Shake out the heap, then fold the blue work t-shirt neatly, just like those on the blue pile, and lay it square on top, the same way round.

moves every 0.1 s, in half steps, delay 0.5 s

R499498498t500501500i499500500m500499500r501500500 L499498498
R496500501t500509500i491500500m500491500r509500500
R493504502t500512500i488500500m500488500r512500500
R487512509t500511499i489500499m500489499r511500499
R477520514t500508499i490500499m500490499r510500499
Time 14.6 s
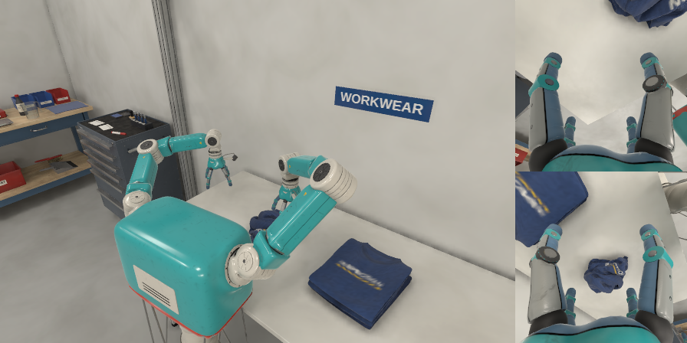C529 R522680494500600500418499557126t500427623i572500623m500572623r428500623e542606426 L444686574500600500582500442126t500573623i573500623m500427623r427500623e373645571

R469530520t500506500i496500500m500496500r504500500
R461538524t500505500i495500500m500495500r505500500
R456542527i499500500m500499500r501500500
R454544528t500501501i487500500m500487500r513500500 L500496500
R453546530t500499500i497500500m500497500r503500500
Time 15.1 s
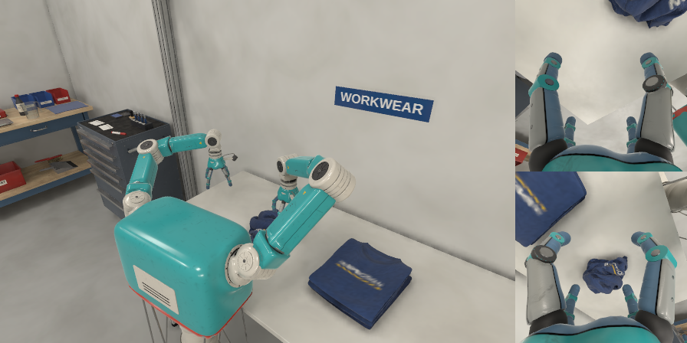C529 R520682495500600500418500557106t500440623i559500623m500559623r441500623e542606428 L444686573500600500582500442126t500573623i573500623m500427623r427500623e373645571

R453546530t500502500i495500500m500495500r505500500
R455546530i503500500m500503500r497500500
R456546528
R454546528500500500500
R453544530
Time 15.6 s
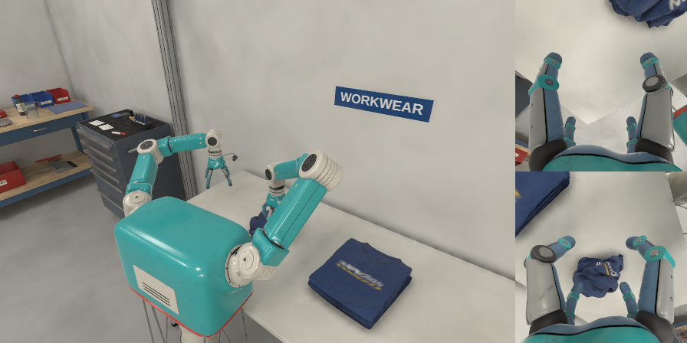C529 R509694502500600500418500557090t500446623i550500623m500550623r450500623e537606442 L444686574500600500582500442126t500573623i573500623m500427623r427500623e373645571

R453544530
R456544528
R461540524
R467530519
R477522514
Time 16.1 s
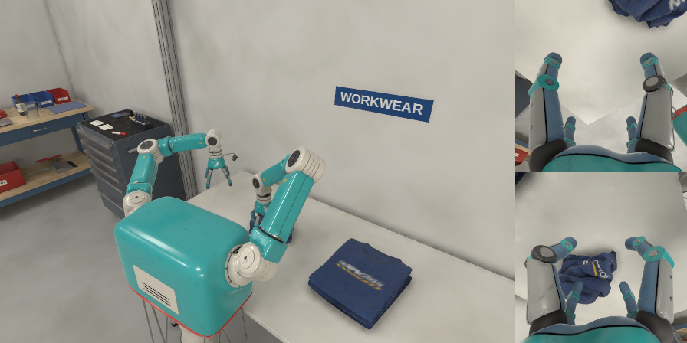C529 R497707511500600500418500557090t500448623i551500623m500551623r449500623e529610458 L444686574500600500582500442126t500573623i573500623m500427623r427500623e373645571

R484514510
R493506504
hold
R499496498
hold
